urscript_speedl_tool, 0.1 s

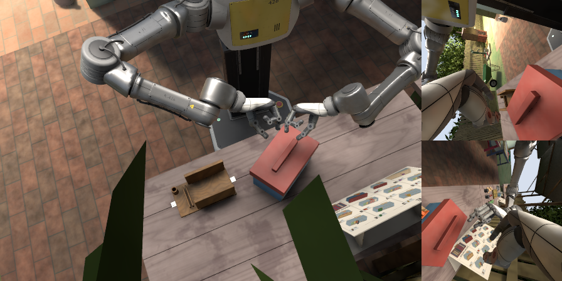R 80 1025 524, 38 71 -59, 84 0 55, 17, tips 15 27 134, 16 74 135, 7 46 80, -11 44 71. L 164 1130 563, -46 70 -55, 79 5 -61, 18, tips 15 -27 134, 16 -74 135, 6 -47 80, -11 -43 71. Base. Camera 1405, -10 90 43, 99 11 0

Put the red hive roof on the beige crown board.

speedl(in_tool([0.000, 0.000, 0.000, 0.00, 0.00, 0.00]), a=5) # right
rq_move(213) # right
set_thumb([0.000, 0.000, 0.000]) # right
set_index([0.000, 0.000, 0.000]) # right
set_middle([0.000, 0.000, 0.000]) # right
set_ring([0.000, 0.000, 0.000]) # right
speedl(in_tool([0.000, 0.000, 0.000, 0.00, 0.00, 0.00]), a=5) # left
rq_move(212) # left
set_thumb([0.000, 0.000, 0.000]) # left
set_index([0.000, 0.000, 0.000]) # left
set_middle([0.000, 0.000, 0.000]) # left
set_ring([0.000, 0.000, 0.000]) # left
set_base([0.000, 0.000, 0.00])
